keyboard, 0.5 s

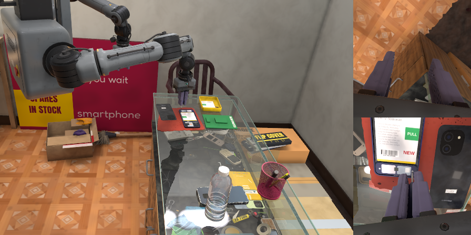R 93 704 1374, 0 100 0, -90 0 -43, 9. L -235 662 1649, 0 100 -1, 83 0 56, 50. Base. Camera 1723, 5 50 87, 100 -9 0

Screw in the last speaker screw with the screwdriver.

R> a3 e64 x9
